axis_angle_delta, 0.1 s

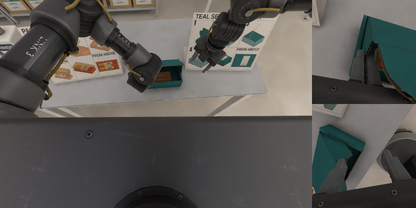R 485 -203 987, 9 11 -99, -72 -68 -14, 64. L 499 69 897, 65 4 -76, 10 -99 4, 3. Base. Camera 105 -1 1489, 35 0 -94, -1 -100 0

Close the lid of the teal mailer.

right position: 0.1 1.2 0.3; rotation: 0.19 0.44 -0.88 10.8; gripper: 6.6
left position: 0.0 0.0 0.0; rotation: -0.99 -0.05 0.13 0.2; gripper: 0.5
base: 0.0 0.0 0.0
